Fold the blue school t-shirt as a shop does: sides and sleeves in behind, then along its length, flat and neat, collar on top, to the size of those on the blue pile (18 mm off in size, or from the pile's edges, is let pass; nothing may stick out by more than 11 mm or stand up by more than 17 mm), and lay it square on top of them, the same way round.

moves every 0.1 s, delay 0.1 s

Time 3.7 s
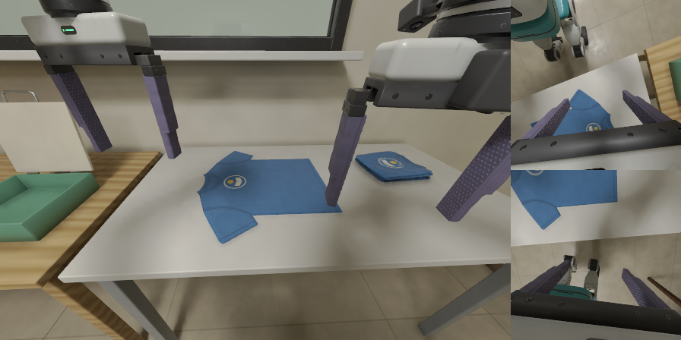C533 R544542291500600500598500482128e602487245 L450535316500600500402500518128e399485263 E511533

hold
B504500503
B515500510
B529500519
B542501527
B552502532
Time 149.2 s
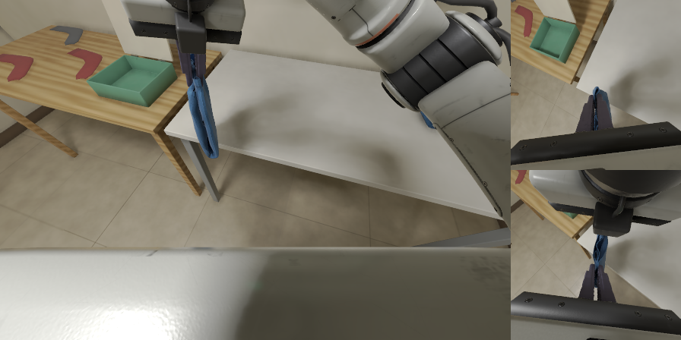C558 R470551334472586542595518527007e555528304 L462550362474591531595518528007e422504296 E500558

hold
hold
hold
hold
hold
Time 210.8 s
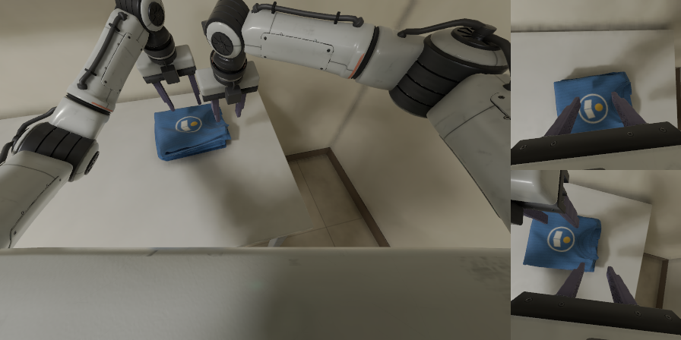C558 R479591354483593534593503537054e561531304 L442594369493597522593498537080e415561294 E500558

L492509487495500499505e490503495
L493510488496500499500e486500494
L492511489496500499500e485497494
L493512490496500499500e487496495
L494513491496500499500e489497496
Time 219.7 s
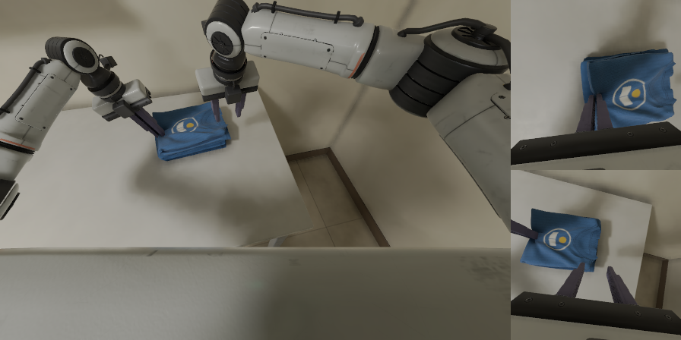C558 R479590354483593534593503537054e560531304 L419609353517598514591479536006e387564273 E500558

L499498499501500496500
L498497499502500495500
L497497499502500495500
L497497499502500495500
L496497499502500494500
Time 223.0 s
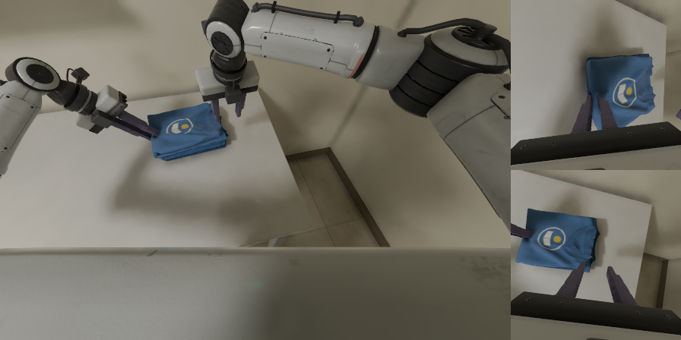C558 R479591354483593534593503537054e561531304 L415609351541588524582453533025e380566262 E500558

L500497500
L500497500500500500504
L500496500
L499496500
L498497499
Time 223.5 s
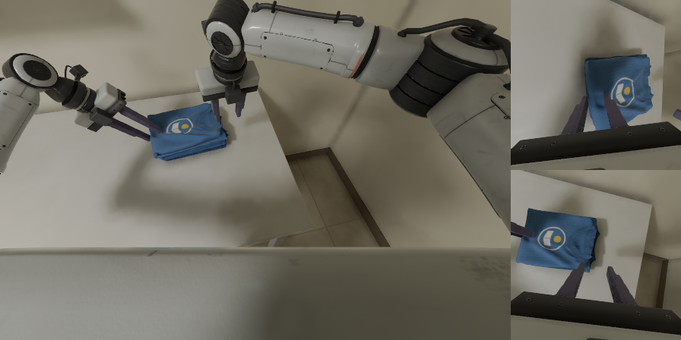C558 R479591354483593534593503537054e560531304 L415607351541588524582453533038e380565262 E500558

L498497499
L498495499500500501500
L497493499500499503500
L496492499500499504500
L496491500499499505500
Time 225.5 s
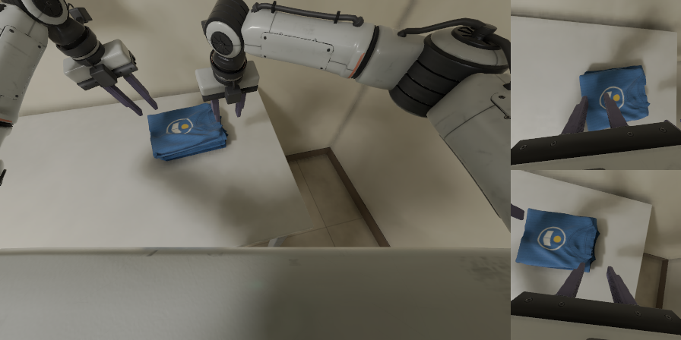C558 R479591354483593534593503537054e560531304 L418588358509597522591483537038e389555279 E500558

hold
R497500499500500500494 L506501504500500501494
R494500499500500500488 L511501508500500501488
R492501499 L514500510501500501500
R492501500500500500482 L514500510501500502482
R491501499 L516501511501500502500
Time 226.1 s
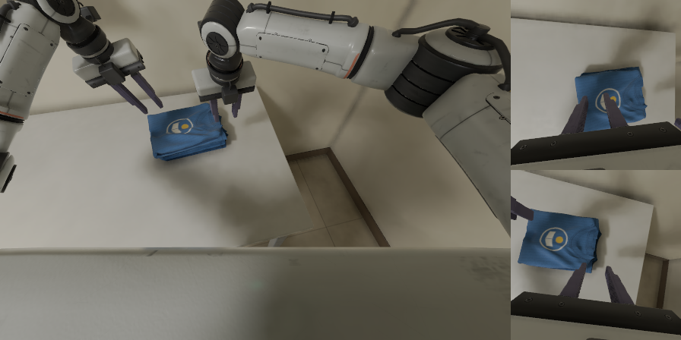C558 R477591354483593534593503537035e557531304 L423588361508597523592484537021e393555283 E500558

R491501499500500500494 L517502512501500502500
R491502499 L517502513501500502500
R490502499500500499490 L517503513501500502500
R491503499 L517504512501500502500
R491503499 L517504512502500502500
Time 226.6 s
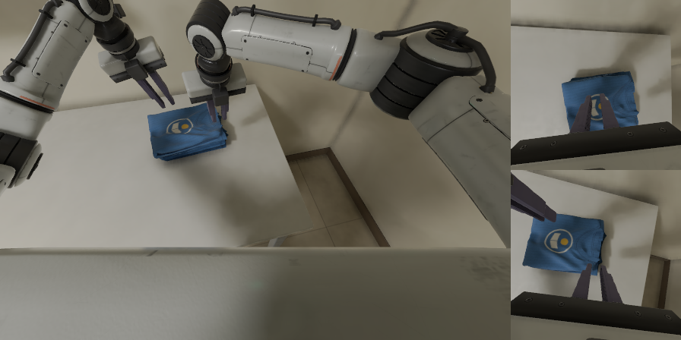C558 R471592353484593533593502537020e551532304 L432590368504597524592487537020e402554290 E500558

R491504499499500500500 L516505512502500503500
R491505499 L516505512
R492506500 L515506511501499502500
R492506499500500499500 L514507510502499503500
R493507499 L513508510502500503500
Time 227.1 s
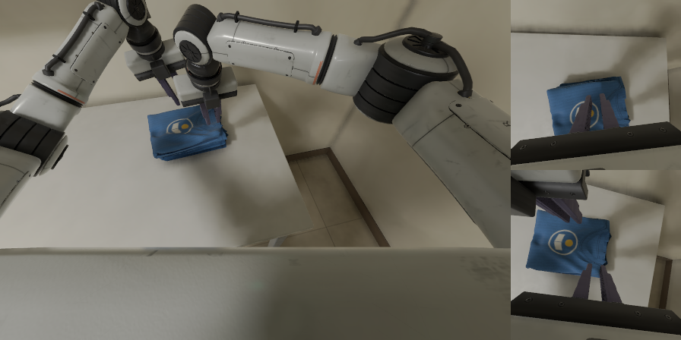C558 R467594353485593532593502537020e546533303 L441593374499597526592491537020e410553294 E500558

R493507499 L511508509501500503500
R495508500 L510509508501500502500
R496509500 L509509507502500502500
R496509499500500499500 L507510506502500503500
R496509499 L507510505
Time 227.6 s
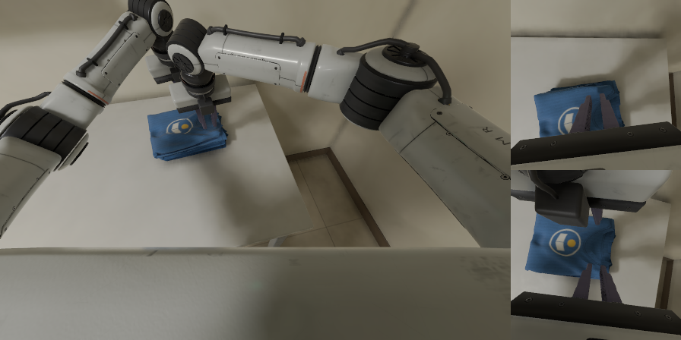C558 R464598352486594532593502537020e543535302 L446597379495596528593494537020e415554296 E500558

R497509500e496501499 L506511504501500502500
R497509500 L504511503501500502500
R498509500 L503510503501500502500
R499509500500500499500 L502510502501500502500
R499508500 L502510501501500502500
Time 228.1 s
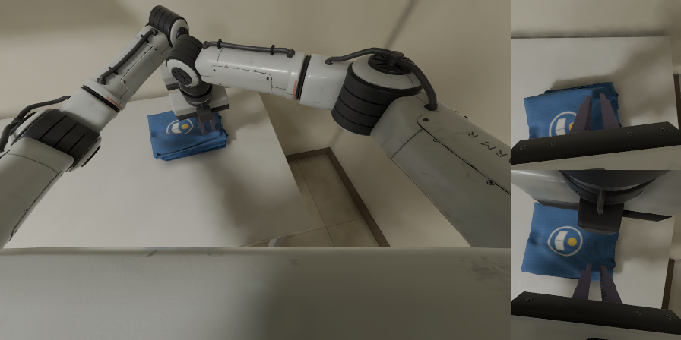C558 R462604352486594532593501537020e540537301 L449603381491595530593497537020e419556297 E500558

R499508499 L501509501501500502500
R499508500 L500508501
R500507500 L500508501501500501500
hold
R500501500499500500500
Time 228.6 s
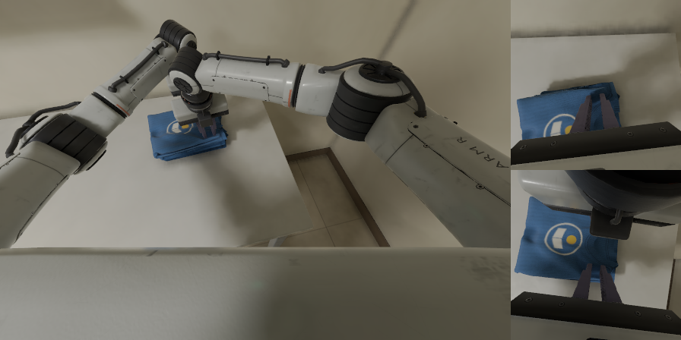C558 R462608352487594532593500537020e539540301 L450608381488594532593500537020e420558297 E500558

L500500500
hold
hold
R501500500
R502500500 L501500502
R503501500 L502500503
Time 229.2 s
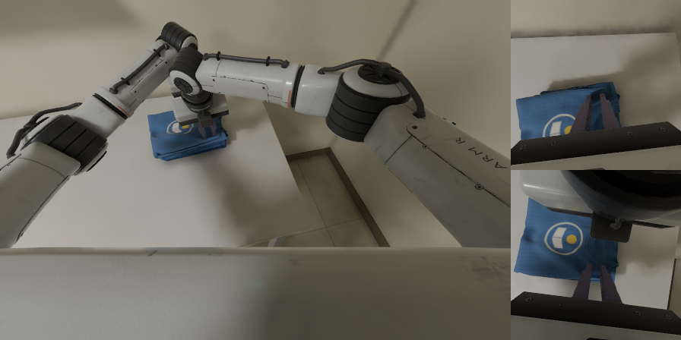C558 R462608352487594531593500537020e539540301 L450608381488594532593500537020e420558297 E500558

R503501500
R503500499 L502501502
R504500499 L502501503
R504501500 L502500503
R503501500 L502500503
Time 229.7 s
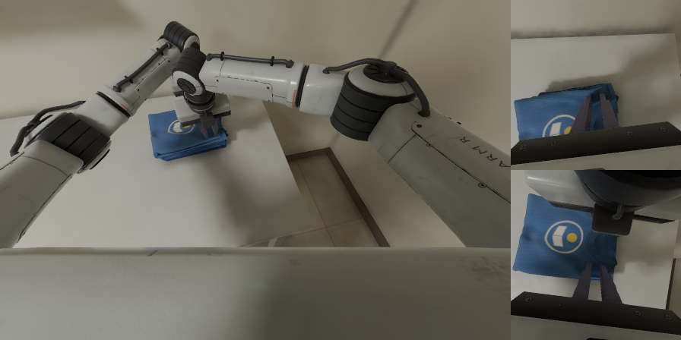C558 R464608352487594532593500537020e542540302 L451608383487594532593500537020e422557298 E500558

R502500500 L502500502
R502500500 L502500502
hold
hold
hold
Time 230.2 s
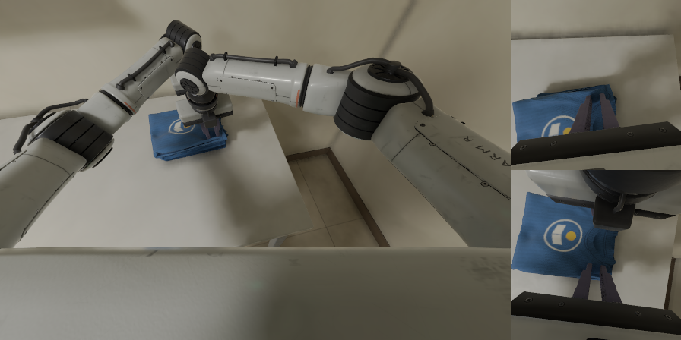C558 R464608352487594532593500537020e542540302 L452608384488594532593500537020e423557298 E500558

hold
R501500500
L501500501
R502499500 L501499501
R503498500 L502498501
R502498501 L502498501
R501496501 L501497501
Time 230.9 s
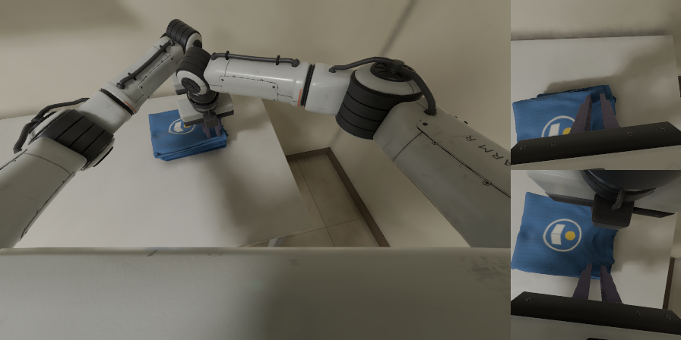C558 R465607352487594532593500537020e543539302 L452607384488594532593500537020e424556298 E500558

R500494500 L500495501
R500493500 L500493500
R500493500 L500493500
R500494500 L499494500499500500500
R500495500501500500500 L499494500
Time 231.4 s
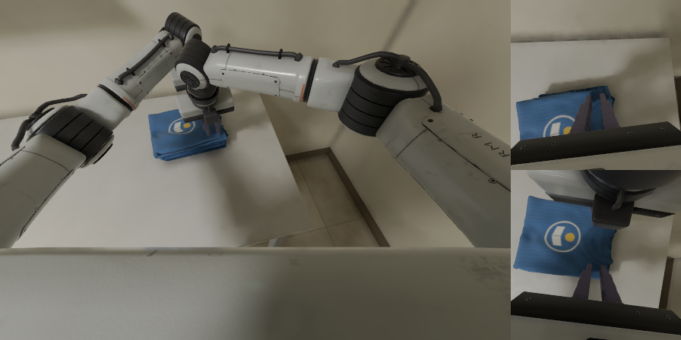C558 R466605352487594532593500537020e544538302 L452605384488594532593500537020e424555299 E500558

R501495499 L499494499499500499500
R501494499 L498494499498500499500
R501493499500500501500 L497493499498500499500
R501493499 L496493498498500498500
R502493500501500501500 L494493498497500499500
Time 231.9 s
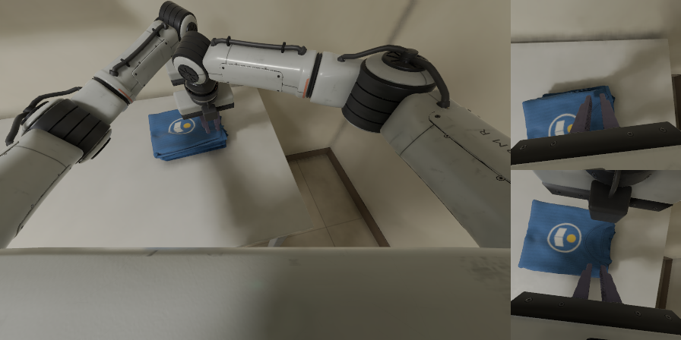C558 R466601351486594532593501537020e545536303 L451601384489595529593499537020e424552299 E500558

R502492499e507494501 L492493498497500499500
R504492498e507493501 L492493497498500498500
R504493497501500500500e508494501 L489494496498500498500
R504494498501500501500 L487495495497500499500
R505494498 L486496495497500499500
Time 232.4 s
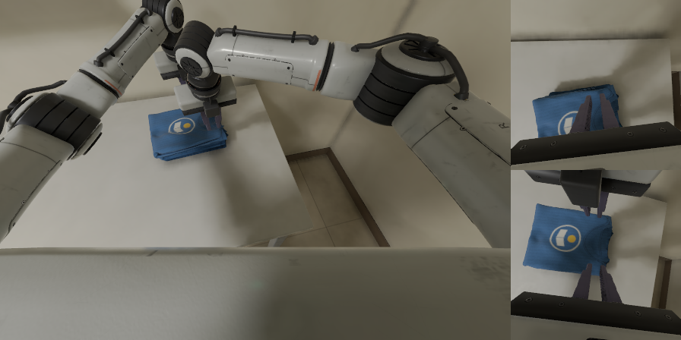C558 R468597350485593534593501537020e549534303 L447597382492597525593498537020e422550299 E500558

R506494497500500501500 L484496495497500499500
R506494496501500501500 L483496494497500498500
R507494496 L481497494497500498500
R507495496 L479499493497500499500
R507496496501500501500 L478500492497500499500
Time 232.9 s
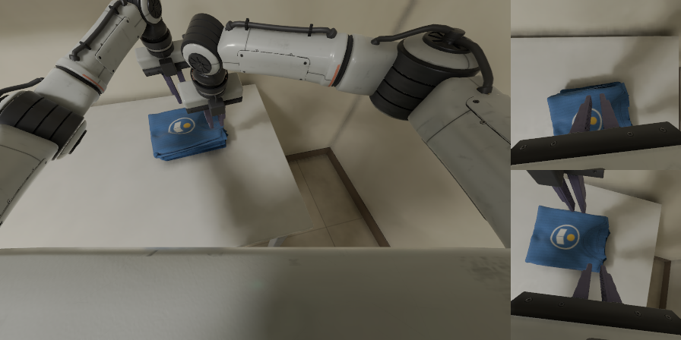C558 R471593349484592536593502537020e554532304 L438595379495598519593498537020e417549298 E500558

R508496496 L478500492497500498500
R509496496 L477500492497500498500
R509497496500500500500 L477501492497500499500
R508498495501500501500 L477502492498500499500
R508498496 L477502492498500499500
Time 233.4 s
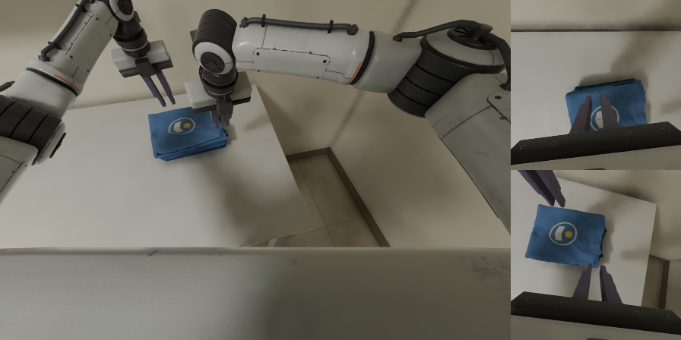C558 R476591346482591537593503537020e562531304 L424595374498599513593497537020e408549294 E500558

R508499496 L478503492498500499500
R508499496500500500500 L479503493498500499500
R507499496 L481502494498500499500
R506499497 L484502495
R503500498500500500500 L491501497499500500500
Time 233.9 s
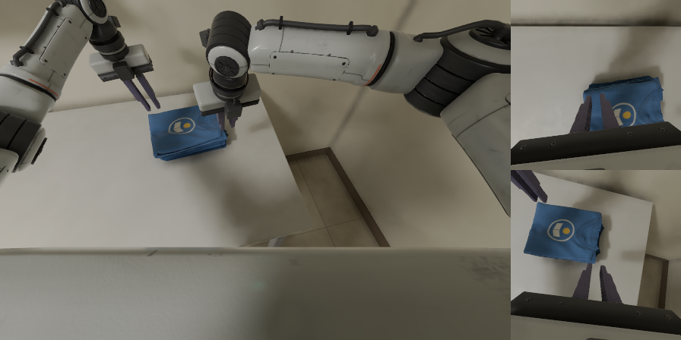C558 R480590344482591538593503537020e566531304 L412596370500600510593496537020e402549291 E500558

hold
L500500500
hold
hold
L501502500
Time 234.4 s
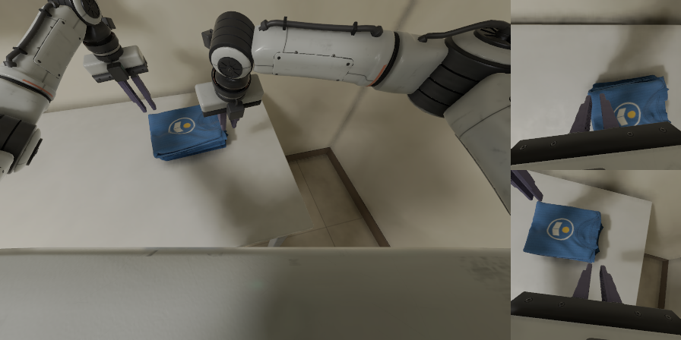C558 R481590344482591538593503537020e567531304 L411597370500600509593496537020e402549291 E500558

L502504500
L502506501
L501507501
L501508501
L501508501
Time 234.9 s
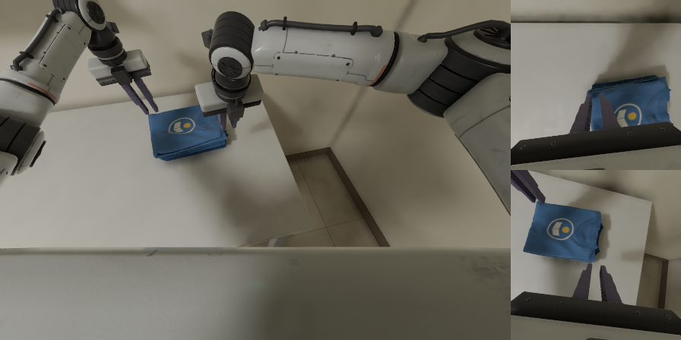C558 R481590344482591538593503537020e567531304 L411600370500600509593497537020e403550291 E500558

L501508500
L501509500
L500509501
L500509501
L500509500
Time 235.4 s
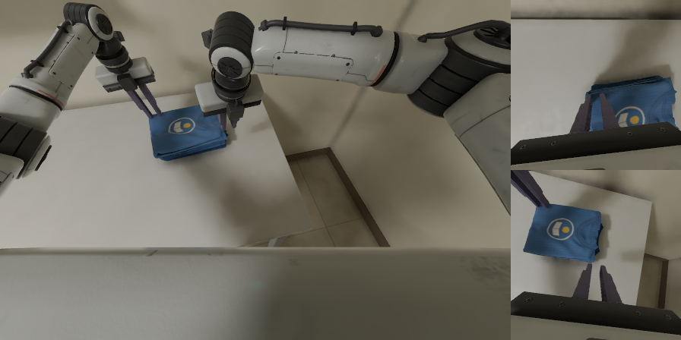C558 R480590344482591538593503537020e567531304 L412605370500600509593497537020e403552291 E500558

L500509499
L499507500
L499505500
L500504500
hold
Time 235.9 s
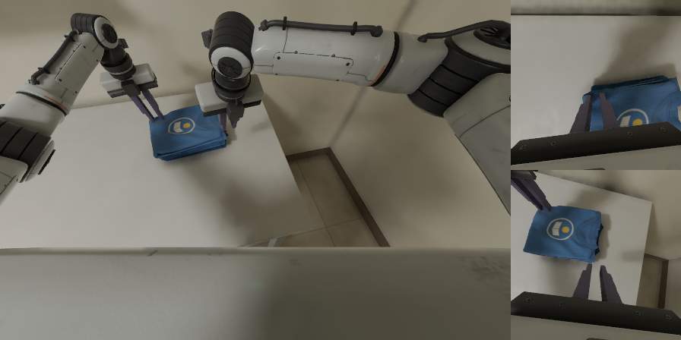C558 R480590344482591538593503537020e567531304 L412608370500600509593496537020e403554291 E500558

hold
hold
hold
L499502500
hold
L499502500
L499503500
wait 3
L499499500
L499495500
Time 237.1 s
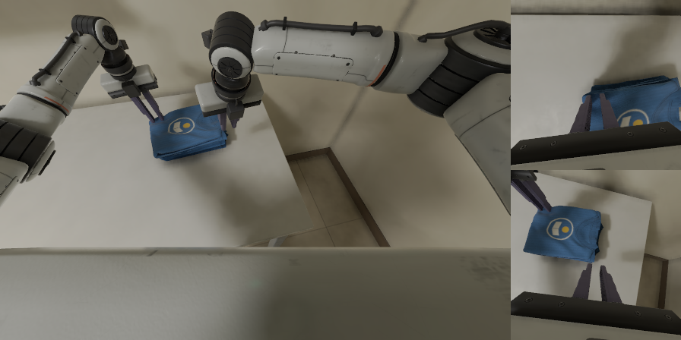C558 R480590344482591538593503537020e567531304 L412609370500600509593496537020e403554291 E500558

L499491500
L500489500
L500488500
L500487500
L501487500
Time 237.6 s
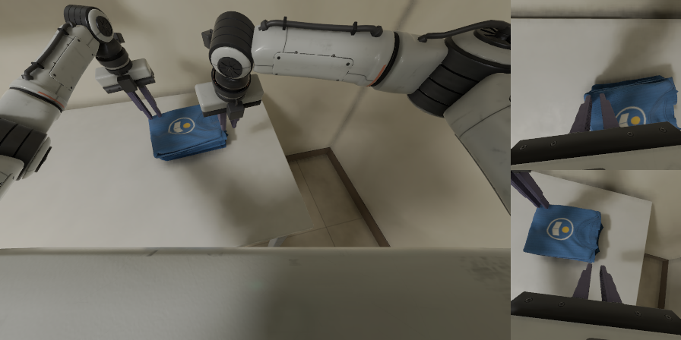C558 R481590344482591538593503537020e567531304 L411603370500600509593497537020e403551291 E500558

L502487499501500500500
L502487498
L501488498
L502488499
L503489498
